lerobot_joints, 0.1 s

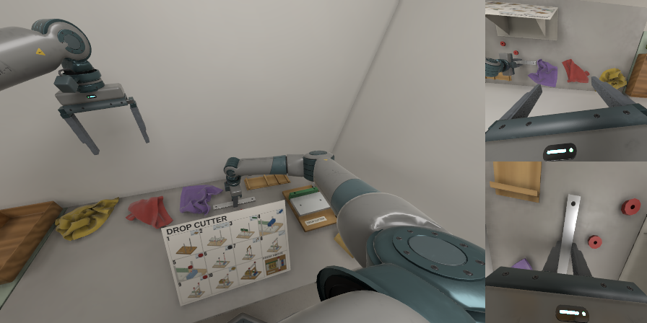R joints 62 38 -85 88 68 -77 -26, 619 -246 835, 0 0 -100, -98 22 0, 25. L joints 106 20 -87 74 -77 102 -124, 682 100 1285, 0 0 -100, 0 100 0, 128. Torso joints 835. Base. Camera 133 -40 1570, 68 -35 -65, -46 -89 0
{"right_j1.pos": 62.0, "right_j2.pos": 38.3, "right_j3.pos": -85.2, "right_j4.pos": 88.0, "right_j5.pos": 67.8, "right_j6.pos": -76.5, "right_j7.pos": -26.0, "right_grip.pos": 20, "left_j1.pos": 106.5, "left_j2.pos": 19.9, "left_j3.pos": -87.3, "left_j4.pos": 74.3, "left_j5.pos": -77.3, "left_j6.pos": 102.0, "left_j7.pos": -123.9, "left_grip.pos": 100, "t1.pos": 835.2, "forward.pos": 0.0, "left.pos": 0.0, "turn_left.pos": 0.0}

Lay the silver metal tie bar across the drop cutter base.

{"right_j1.pos": 63.1, "right_j2.pos": 39.4, "right_j3.pos": -84.6, "right_j4.pos": 90.2, "right_j5.pos": 68.7, "right_j6.pos": -78.3, "right_j7.pos": -24.8, "right_grip.pos": 10, "left_j1.pos": 106.5, "left_j2.pos": 19.9, "left_j3.pos": -87.3, "left_j4.pos": 74.4, "left_j5.pos": -77.3, "left_j6.pos": 102.0, "left_j7.pos": -123.8, "left_grip.pos": 100, "t1.pos": 835.3, "forward.pos": 0.0, "left.pos": 0.1, "turn_left.pos": 0.0}
